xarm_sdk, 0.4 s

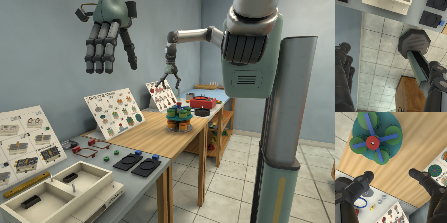R 473 -356 299, 0 1 -100, 88 48 1, 60, tips 0 -40 145, 23 102 129, 0 38 146, -23 100 131. L 368 424 460, 0 0 -100, 0 -100 0, 126, tips 0 76 145, 23 -74 147, 0 -74 147, -23 -74 147. Base. Camera 116 821 466, 30 -92 -27, -95 -30 -2
right.set_servo_cartesian([473.0, -356.1, 299.1, 179.6, -0.2, 118.7])
right.set_gripper_position(402)
right.move_thumb(0.0, -39.5, 144.9)
right.move_index(23.0, 102.2, 129.5)
right.move_middle(0.0, 37.9, 146.3)
right.move_ring(-23.0, 100.0, 131.5)
left.set_servo_cartesian([367.8, 423.9, 459.9, 179.9, 0.2, 0.0])
left.set_gripper_position(850)
left.move_thumb(0.0, 75.7, 144.9)
left.move_index(23.0, -74.1, 146.5)
left.move_middle(0.0, -74.1, 146.5)
left.move_ring(-23.0, -74.1, 146.5)
base.move(0.0, 0.0, 0.0)

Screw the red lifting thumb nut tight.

right.set_servo_cartesian([476.9, -357.7, 303.4, 179.5, -0.1, 118.7])
right.set_gripper_position(406)
right.move_thumb(0.0, -39.0, 144.9)
right.move_index(23.0, 102.9, 129.6)
right.move_middle(0.0, 37.3, 146.2)
right.move_ring(-23.0, 103.9, 127.6)
left.set_servo_cartesian([366.7, 423.3, 460.7, 179.9, 0.1, 0.0])
base.move(-0.1, -0.1, 0.0)
